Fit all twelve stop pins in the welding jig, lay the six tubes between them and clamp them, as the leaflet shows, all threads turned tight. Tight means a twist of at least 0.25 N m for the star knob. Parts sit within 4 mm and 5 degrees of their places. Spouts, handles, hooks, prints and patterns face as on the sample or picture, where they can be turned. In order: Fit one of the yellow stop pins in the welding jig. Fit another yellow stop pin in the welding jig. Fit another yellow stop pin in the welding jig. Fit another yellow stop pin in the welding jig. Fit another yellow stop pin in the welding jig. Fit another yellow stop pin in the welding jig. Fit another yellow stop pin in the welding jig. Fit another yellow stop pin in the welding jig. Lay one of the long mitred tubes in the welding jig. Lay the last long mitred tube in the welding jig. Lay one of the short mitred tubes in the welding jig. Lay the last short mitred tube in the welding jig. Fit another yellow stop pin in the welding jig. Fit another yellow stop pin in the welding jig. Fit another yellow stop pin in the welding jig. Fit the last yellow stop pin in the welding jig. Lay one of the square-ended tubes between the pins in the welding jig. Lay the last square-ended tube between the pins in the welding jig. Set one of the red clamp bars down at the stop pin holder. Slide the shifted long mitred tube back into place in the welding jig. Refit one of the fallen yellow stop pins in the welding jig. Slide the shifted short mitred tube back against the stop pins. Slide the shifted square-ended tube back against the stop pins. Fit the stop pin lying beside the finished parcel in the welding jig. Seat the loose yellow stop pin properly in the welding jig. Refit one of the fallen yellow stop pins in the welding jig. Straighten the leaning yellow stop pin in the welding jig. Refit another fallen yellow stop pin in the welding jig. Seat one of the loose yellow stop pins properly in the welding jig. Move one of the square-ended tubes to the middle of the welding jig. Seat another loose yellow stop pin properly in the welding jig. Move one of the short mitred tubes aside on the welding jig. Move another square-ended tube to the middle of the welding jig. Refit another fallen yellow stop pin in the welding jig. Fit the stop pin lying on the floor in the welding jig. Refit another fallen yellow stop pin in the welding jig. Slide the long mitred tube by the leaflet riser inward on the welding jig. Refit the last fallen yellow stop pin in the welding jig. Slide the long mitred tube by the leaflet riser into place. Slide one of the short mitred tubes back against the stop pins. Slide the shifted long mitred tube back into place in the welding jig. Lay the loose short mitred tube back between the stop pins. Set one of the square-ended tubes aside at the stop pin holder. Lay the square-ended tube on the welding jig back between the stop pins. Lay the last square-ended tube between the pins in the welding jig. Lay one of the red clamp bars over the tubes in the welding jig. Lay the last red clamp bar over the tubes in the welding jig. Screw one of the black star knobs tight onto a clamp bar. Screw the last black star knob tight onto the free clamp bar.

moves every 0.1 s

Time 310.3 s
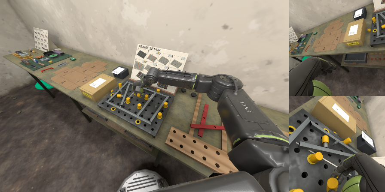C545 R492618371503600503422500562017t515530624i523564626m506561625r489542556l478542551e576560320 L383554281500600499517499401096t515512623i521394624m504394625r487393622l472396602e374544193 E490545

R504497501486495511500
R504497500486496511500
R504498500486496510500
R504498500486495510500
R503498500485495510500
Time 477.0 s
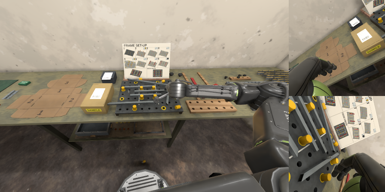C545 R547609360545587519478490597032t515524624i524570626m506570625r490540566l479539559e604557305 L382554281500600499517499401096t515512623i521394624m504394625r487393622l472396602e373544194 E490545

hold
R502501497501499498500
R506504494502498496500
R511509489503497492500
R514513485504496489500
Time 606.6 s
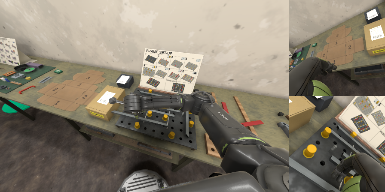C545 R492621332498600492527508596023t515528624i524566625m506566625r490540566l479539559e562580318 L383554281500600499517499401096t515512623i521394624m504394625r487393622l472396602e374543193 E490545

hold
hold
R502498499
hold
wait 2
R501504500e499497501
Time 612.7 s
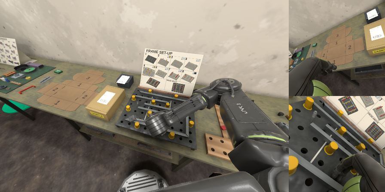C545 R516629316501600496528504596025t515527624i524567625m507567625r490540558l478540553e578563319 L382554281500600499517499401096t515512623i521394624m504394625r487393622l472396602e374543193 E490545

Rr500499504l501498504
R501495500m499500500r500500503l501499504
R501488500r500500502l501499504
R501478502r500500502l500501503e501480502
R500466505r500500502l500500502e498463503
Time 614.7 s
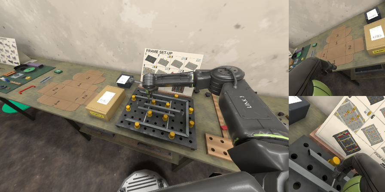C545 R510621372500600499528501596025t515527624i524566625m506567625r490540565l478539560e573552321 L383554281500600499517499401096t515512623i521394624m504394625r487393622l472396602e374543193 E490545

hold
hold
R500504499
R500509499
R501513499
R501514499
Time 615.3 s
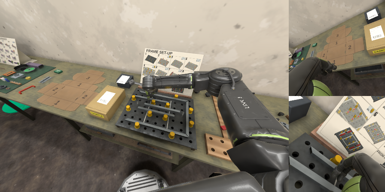C545 R510625372500600499528501596025t515527624i524566625m506567625r490540565l478539560e572554321 L382554281500600499517499401096t515512623i521394624m504394625r487393622l472396602e374543193 E490545

R501513499
R501511499
hold
R501501499
R501499499
hold
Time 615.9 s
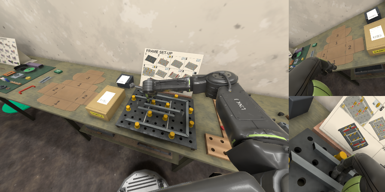C545 R510629372500600499528501596025t515527624i524566625m506567625r490540565l478539560e572557321 L382554281500600499517499401096t515512623i521394624m504394625r487393622l472396602e374543193 E490545

Rt500505500i500496500m500495500
hold
Ri500495500m500495500
Rt500504500i500495500m500495500
Rt500504500i500495500m500495500
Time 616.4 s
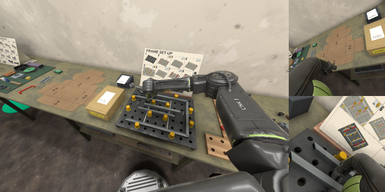C545 R510629372500600499528501596014t515532624i524561625m506561625r490540565l478539560e572557321 L382554281500600499517499401096t515512623i521394624m504394625r487393622l472396602e374543193 E490545

Rt500504500i500495500m500495500
Rt500503499i500499499m500499499
Rt501510496i499496498m500497497r500501499l501501498
Rt502517494i498493497m500494496r500500497
Rt502518493i498492497m500492496l501500497
R501498499t501517494i499491497r500500497l501500497
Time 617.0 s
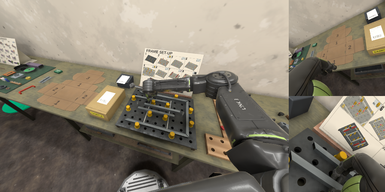C545 R510630372500600499528501596010t516534624i523560625m507560625r490540563l479539557e572557321 L382554281500600499517499401096t515512623i521394624m504394625r487393622l472396602e374543193 E490545

R501493500i499491497m499492497r500500497
R501488500t501516495r500500497l500500498
R501485500r500500497l500500498
R501486500
R501490500r500501497l500501498
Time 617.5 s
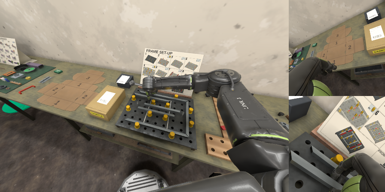C545 R510625372500600499528501596010t515534624i524559625m506560625r490540559l479539554e573555321 L382554281500600499517499401096t515512623i521394624m504394625r487393622l472396602e374543193 E490545

hold
hold
Rt502516494r499501499l500501498
R501498499
R501492499e499493500
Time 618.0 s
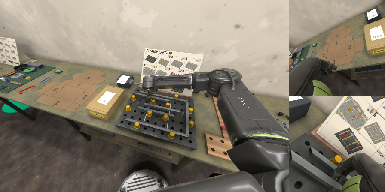C545 R510624372500600499528501596010t515534624i524559625m506560625r490541557l478541551e573554321 L382554281500600499517499401096t515512623i521394624m504394625r487393622l472396602e374543193 E490545

R501484499r500501499l500501499
R499478498501497500500
R497478497500494500500
R494484495500489499500
R491491493500484499500
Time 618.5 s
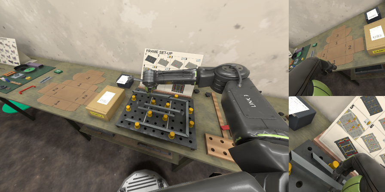C545 R508615371501600499516501599010t515534624i524559625m506560625r490542556l478542551e574549320 L382554281500600499517499401096t515512623i521394624m504394625r487393622l472396602e374543193 E490545

R490497493500481499500
R489498493501481500500e506496498
R489499492501482500500
R489498492500482500500
R489498492500482500500
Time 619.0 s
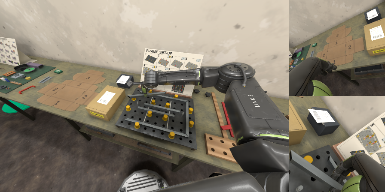C545 R501615367502600500482500598010t515534624i524559625m506560625r490542556l478542551e577548320 L382554281500600499517499401096t515512623i521394624m504394625r487393622l472396602e374543193 E490545

R489499492501481500500
R489499492501481500500
R489499493500482500500
R489498493500482500500e499496500
R489498493501481500500
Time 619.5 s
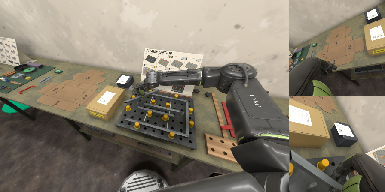C545 R495615364502600501452500588010t515534624i524559625m506560625r490542556l478542551e578548319 L382554281500600499517499401096t515512623i521394624m504394625r487393622l472396602e374543193 E490545

R489498492501481500500
R490499492500482500500
R490499492500482500500
R489499492501481500500
R489499492501481500500
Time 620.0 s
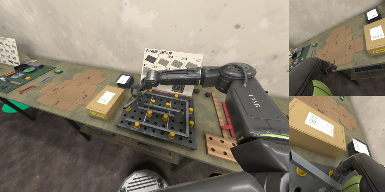C545 R488615360501600503423499563010t515534624i524559625m506560625r490542556l478542550e578548319 L382554281500600499517499401096t515512623i521394624m504394625r487393622l472396602e374543193 E490545

R489498492501482500500
R489498493501482500500e493500502
R489499493501481501500e493501502
R492504494501483501500
R493509494500486500500
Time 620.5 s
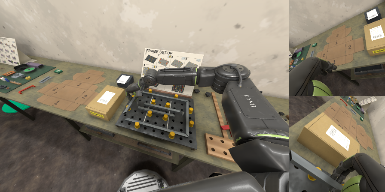C545 R483615357499600505407497538010t515534624i524559625m506560625r490542556l478542550e575550320 L383553281500600499517499401096t515512623i521394624m504394625r487393622l472396602e374544193 E490545

R496513496500492500500
R499514498
R502509499
hold
hold
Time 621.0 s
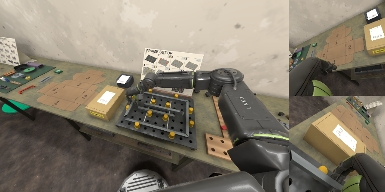C545 R482621356499600504405498531010t515534624i524559625m506560625r490542556l478542550e574554321 L383553281500600499517499401096t515512623i521394624m504394625r487393622l472396602e374543193 E490545

hold
R501503500501500501500
R501507500501500502500
R501508499
R500506500
R499506500
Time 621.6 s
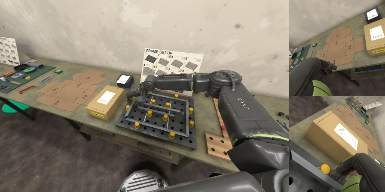C545 R481624356497600505405496531010t515534624i524559625m506560625r490542556l478542550e574556321 L383553281500600499517499401096t515512623i521394624m504394625r487393622l472396602e374544193 E490545

R500506499
R501506499
R501506499
R501506499
R501505499
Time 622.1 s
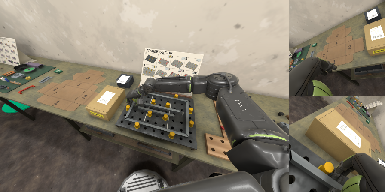C545 R481628357497600505405496531010t515534624i524559625m506560625r490542556l478542550e573558321 L383553281500600499517499401096t515512623i521394624m504394625r487393622l472396602e374543193 E490545

R501503499
hold
hold
Rt501508498i499496499m500495498
Rt501500500i500499500m500499500
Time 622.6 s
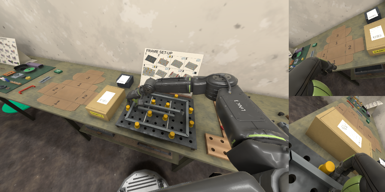C545 R481629357497600505405496531010t515534624i524559625m506560625r490542556l478542550e573559321 L382553281500600499517499401096t515512623i521394624m504394625r487393622l472396602e374544194 E490545

Rt500498500i500502500m500502500
Rt500496500i500504500m500504500
Rt500495500i500505500m500505500
hold
R501500500m500502500
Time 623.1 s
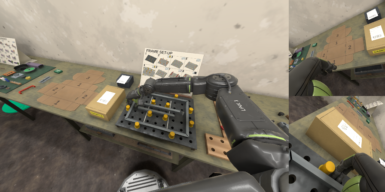C545 R481629357497600505405496531019t515531623i524565625m506565626r490542556l478542550e573559321 L383553281500600499517499401096t515512623i521394624m504394625r487393622l472396602e374544194 E490545

Rt500496501
R501496499
R501489499
R502476500500501500500r500499502l500499501e503485500
R505464499500503500500r500497503l501497503e507477499
R510464498500508500500i500501500m500501500r500499506l500499504e511476497
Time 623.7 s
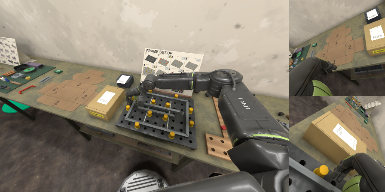C545 R481623357498600505405496532023t515527624i524565625m506566625r490542557l478541551e574553320 L383554281500600499517499401096t515512623i521394624m504394625r487393622l472396602e374543193 E490545

R516474498500513500500r500499504l501498504e515479495
R520486497499517500500r500500503l501499505e516484494
R521492498499519500500r500500502l501499504
R521496498499519500500r500500502l500500503
R521498498499518500500r500500502
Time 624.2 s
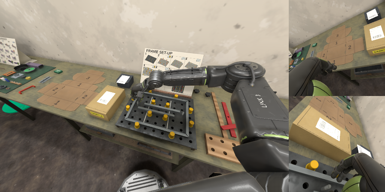C545 R491613356499600505420497560024t515527624i524566625m506567625r490540563l479539558e582546318 L382554281500600499517499401096t515512623i521394624m504394625r487393622l472396602e374543193 E490545

R521499497499518500500r500500502l500500502
R521499497499519500500r500500502
R520499497500519500500r500500502
R521499498500519500500
R521499498499519500500e509499496
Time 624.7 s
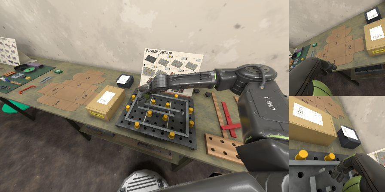C545 R502613355501600504445497583024t515527624i524566625m506567625r490540566l479539560e589547315 L382554281500600499517499401096t515512623i521394624m504394625r487393622l472396602e374544193 E490545

R521499497499518500500e505498497
R521499497499518500500e505497497
R521500497499518500500
R521500498499518500500
R521499498499518500500
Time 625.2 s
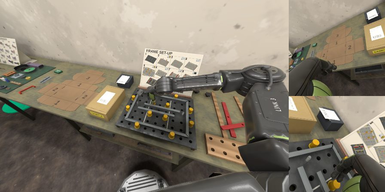C545 R513613353501600502476499597024t515527624i524566625m506567625r490540566l479539560e592547313 L382554281500600499517499401096t515512623i521394624m504394625r487393622l472396602e374543193 E490545

R522499498499519501500
R521499497499519501500
R521500497500519500500
R521500497500518500500
R521504497499518500500e504500498
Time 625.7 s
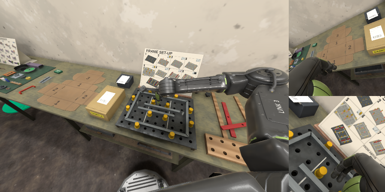C545 R523613352501600500510500599024t515527624i524566625m506567625r490540566l479539560e595548312 L382554281500600499517499401096t515512623i521394624m504394625r487393622l472396602e374543193 E490545

R520511498499517500500e500503500
R515516498500513500500e499507501
R508518499500507500500
R504515499
hold
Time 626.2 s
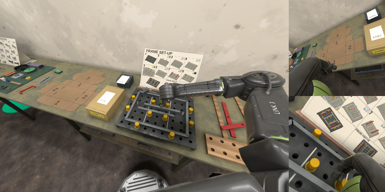C545 R530621352500600499529501596024t515527624i524566625m506567625r490540566l479539560e595552312 L382554281500600499517499401096t515512623i521394624m504394625r487393622l472396602e374543193 E490545

hold
hold
R500504500
R500509500
R501513499
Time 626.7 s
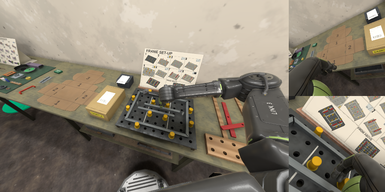C545 R529624352501600499529500596024t515527624i524566625m506567625r490540566l479539560e594553312 L382554281500600499517499401096t515512623i521394624m504394625r487393622l472396602e374543193 E490545

R501514499
R501513500
R501510500
R501506499
R501501499
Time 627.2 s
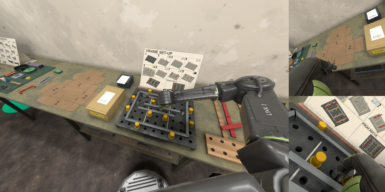C545 R529629352501600499529500596024t515527624i524566625m506567625r490540566l479539560e594556312 L382554281500600499517499401096t515512623i521394624m504394625r487393622l472396602e374543193 E490545

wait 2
Rt500505500i500495500m500495500
hold
Rt500505500i500494500m500495500
Rt500505500i500494500m500494500
Rt500504500i500494500m500495500
